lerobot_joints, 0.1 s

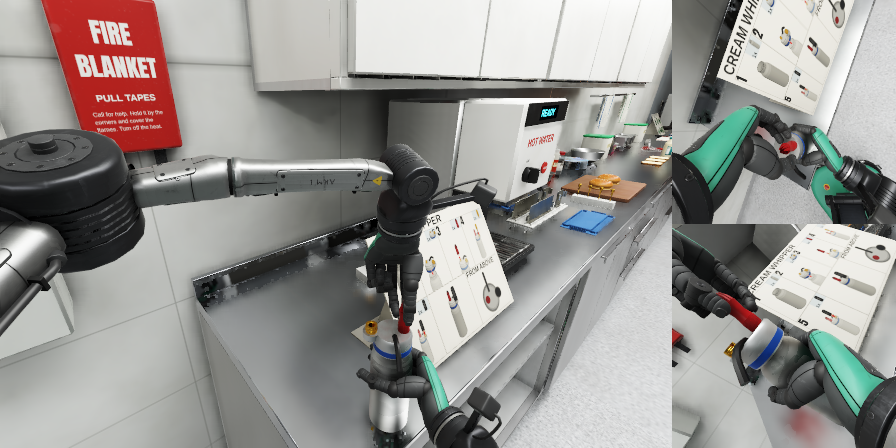R joints 20 18 -43 95 -142 7 -105, 514 92 114, 16 99 -4, 99 -16 3, 36, tips 16 14 124, 21 68 124, 4 61 124, -12 65 121, -27 81 109. L joints 113 25 -104 84 -85 82 -103, 514 46 225, -36 -14 -92, -88 -30 38, 26, tips 16 -26 124, 24 -67 125, 6 -68 125, -10 -42 61, -21 -40 56. Torso joints 342. Base. Camera 108 27 536, 88 28 -39, 29 -96 -1
{"right_j1.pos": 19.5, "right_j2.pos": 18.4, "right_j3.pos": -42.6, "right_j4.pos": 95.1, "right_j5.pos": -142.2, "right_j6.pos": 6.5, "right_j7.pos": -105.1, "right_grip.pos": 37, "right_thumb_x.pos": 15.8, "right_thumb_y.pos": 13.9, "right_thumb_z.pos": 124.1, "right_index_x.pos": 20.9, "right_index_y.pos": 68.4, "right_index_z.pos": 124.0, "right_middle_x.pos": 4.1, "right_middle_y.pos": 61.3, "right_middle_z.pos": 124.0, "right_ring_x.pos": -12.4, "right_ring_y.pos": 65.0, "right_ring_z.pos": 120.8, "right_little_x.pos": -27.3, "right_little_y.pos": 81.2, "right_little_z.pos": 109.0, "left_j1.pos": 112.7, "left_j2.pos": 24.6, "left_j3.pos": -104.3, "left_j4.pos": 84.5, "left_j5.pos": -85.1, "left_j6.pos": 82.4, "left_j7.pos": -102.5, "left_grip.pos": 27, "left_thumb_x.pos": 15.5, "left_thumb_y.pos": -26.4, "left_thumb_z.pos": 124.0, "left_index_x.pos": 23.7, "left_index_y.pos": -67.4, "left_index_z.pos": 125.2, "left_middle_x.pos": 5.7, "left_middle_y.pos": -67.6, "left_middle_z.pos": 125.3, "left_ring_x.pos": -10.1, "left_ring_y.pos": -41.8, "left_ring_z.pos": 60.8, "left_little_x.pos": -21.3, "left_little_y.pos": -39.6, "left_little_z.pos": 55.7, "t1.pos": 341.7, "forward.pos": 0.0, "left.pos": 0.0, "turn_left.pos": 0.0}

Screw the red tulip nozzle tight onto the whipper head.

{"right_j1.pos": 19.5, "right_j2.pos": 18.3, "right_j3.pos": -42.5, "right_j4.pos": 95.2, "right_j5.pos": -142.4, "right_j6.pos": 6.8, "right_j7.pos": -105.2, "right_grip.pos": 22, "right_thumb_x.pos": 15.2, "right_thumb_y.pos": 26.6, "right_thumb_z.pos": 123.3, "right_index_x.pos": 20.3, "right_index_y.pos": 59.9, "right_index_z.pos": 123.2, "right_middle_x.pos": 4.1, "right_middle_y.pos": 61.2, "right_middle_z.pos": 124.0, "right_ring_x.pos": -12.3, "right_ring_y.pos": 63.5, "right_ring_z.pos": 120.4, "right_little_x.pos": -26.7, "right_little_y.pos": 79.1, "right_little_z.pos": 109.3, "left_j1.pos": 112.8, "left_j2.pos": 24.5, "left_j3.pos": -104.2, "left_j4.pos": 84.3, "left_j5.pos": -85.0, "left_j6.pos": 82.5, "left_j7.pos": -102.5, "left_grip.pos": 28, "left_thumb_x.pos": 15.5, "left_thumb_y.pos": -26.0, "left_thumb_z.pos": 124.1, "left_index_x.pos": 23.7, "left_index_y.pos": -66.6, "left_index_z.pos": 125.1, "left_middle_x.pos": 6.7, "left_middle_y.pos": -67.6, "left_middle_z.pos": 125.3, "left_ring_x.pos": -10.0, "left_ring_y.pos": -39.6, "left_ring_z.pos": 64.3, "left_little_x.pos": -21.1, "left_little_y.pos": -39.8, "left_little_z.pos": 58.1, "t1.pos": 341.7, "forward.pos": 0.1, "left.pos": 0.0, "turn_left.pos": 0.0}
